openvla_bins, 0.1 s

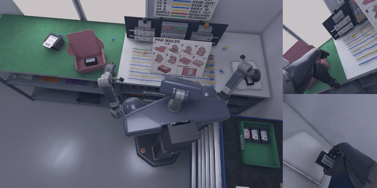R 808 -124 1323, 14 37 92, 99 -12 -10, 41, tips 14 15 124, 21 71 125, 4 71 125, -13 71 122, -27 67 109. L -204 -159 1313, 3 12 99, -3 99 -12, 96, tips 14 12 123, 21 -106 124, 4 -106 125, -12 -107 122, -28 -103 103. Base. Camera 2140, -1 -38 -92

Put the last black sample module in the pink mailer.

128 128 128 128 128 128 69 128 128 128 127 127 127 128 126 127 128 128 128 128 128 128 128 128 128 128 128 128 255 128 128 128 128 128 128 128 128 128 128 128 128 128 128 128 128 128 128
